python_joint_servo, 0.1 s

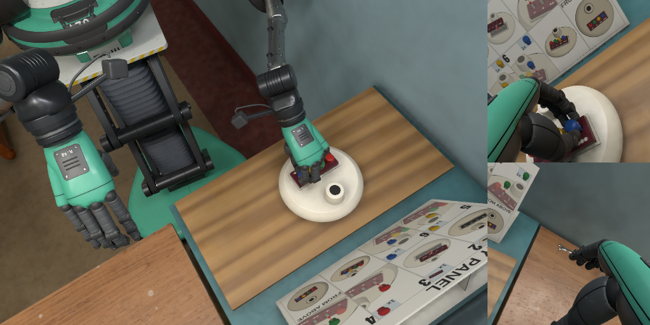R joints 79 23 -60 105 -134 104 -117, 501 -20 341, 0 0 -100, 100 0 0, 96, tips 15 -12 123, 21 106 124, 4 106 125, -13 107 122, -28 104 102. L joints -2 45 -7 118 23 -66 36, 460 304 78, 6 -2 -100, -99 -14 -5, 9, tips 15 -36 123, 24 -59 125, 6 -60 125, -10 -43 56, -22 -42 51. Torso joints 320. Base. Camera 805 133 863, -48 7 -88, 38 92 -13
right.servo_j([1.386, 0.409, -1.039, 1.833, -2.333, 1.811, -2.039])
right.gripper.move(0.096)
right.move_thumb(0.015, -0.012, 0.123)
right.move_index(0.021, 0.106, 0.124)
right.move_middle(0.004, 0.106, 0.125)
right.move_ring(-0.013, 0.107, 0.122)
right.move_little(-0.028, 0.104, 0.102)
left.servo_j([-0.030, 0.778, -0.125, 2.052, 0.404, -1.147, 0.621])
left.gripper.move(0.009)
left.move_thumb(0.015, -0.036, 0.123)
left.move_index(0.024, -0.059, 0.125)
left.move_middle(0.006, -0.060, 0.125)
left.move_ring(-0.010, -0.043, 0.056)
left.move_little(-0.022, -0.042, 0.051)
torso.move(0.320)
base.move(0.000, 0.000, 0.000)

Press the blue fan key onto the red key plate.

right.servo_j([1.386, 0.408, -1.039, 1.830, -2.333, 1.810, -2.040])
left.servo_j([-0.031, 0.774, -0.131, 2.041, 0.398, -1.138, 0.620])
left.gripper.move(0.000)
left.move_thumb(0.017, -0.059, 0.113)
left.move_index(0.021, -0.046, 0.120)
left.move_middle(0.005, -0.048, 0.119)
left.move_ring(-0.011, -0.042, 0.056)
left.move_little(-0.021, -0.042, 0.051)
